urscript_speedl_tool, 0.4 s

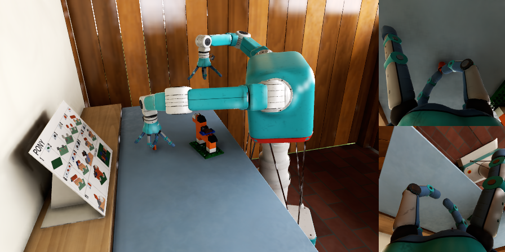R 64 452 1583, 0 100 0, 8 1 -100, 11, tips 0 -13 111, 96 0 108, 0 12 111, -92 0 112. L -200 630 1131, 0 100 0, 29 0 96, 4, tips 0 9 112, 92 0 112, 0 -9 112, -96 0 109. Base. Camera 651, -2 43 90, 100 5 0

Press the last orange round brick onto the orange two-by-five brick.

speedl(in_tool([0.000, 0.000, 0.000, 0.00, 0.00, 0.00]), a=5) # right
rq_move(231) # right
set_thumb([0.000, 0.000, 0.000]) # right
set_index([0.000, 0.000, 0.000]) # right
set_middle([0.000, 0.000, 0.000]) # right
set_ring([0.000, 0.000, 0.000]) # right
speedl(in_tool([0.000, 0.001, -0.017, 0.00, 0.00, 0.00]), a=5) # left
rq_move(255) # left
set_thumb([0.000, -0.006, -0.001]) # left
set_index([-0.018, 0.000, 0.013]) # left
set_middle([0.000, 0.007, -0.004]) # left
set_ring([0.012, 0.000, 0.009]) # left
set_base([0.000, 0.000, 0.000])
